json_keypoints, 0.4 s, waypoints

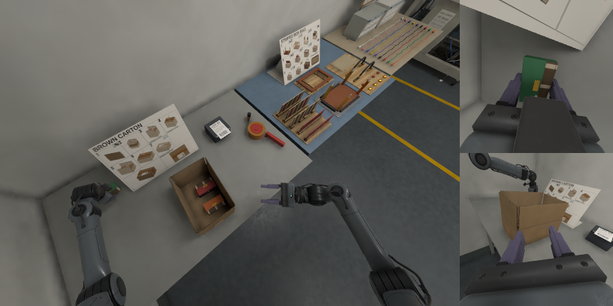R 389 -144 185, 8 98 -16, 94 -2 34, 50. L 422 606 64, 24 29 -93, -58 -72 -38, 57. Base. Head 0 63. Camera 223 0 894, 45 0 -89, 0 -100 0
{"right": {"points": [380.1, -261.8, 204.4, 356.2, -143.2, 172.8, 422.3, -144.4, 196.6]}, "left": {"points": [393.2, 571.2, 175.0, 399.2, 578.1, 49.2, 444.4, 633.8, 78.3]}, "base": [0.0, 0.0, 0.000], "head": [-0.001, 1.101]}

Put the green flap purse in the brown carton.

{"right": {"points": [380.0, -261.3, 204.4, 356.3, -142.7, 172.5, 422.2, -143.8, 196.8]}, "left": {"points": [326.4, 532.6, 191.0, 383.1, 545.3, 79.7, 420.4, 586.7, 127.9]}, "base": [0.1, -0.2, 0.000]}
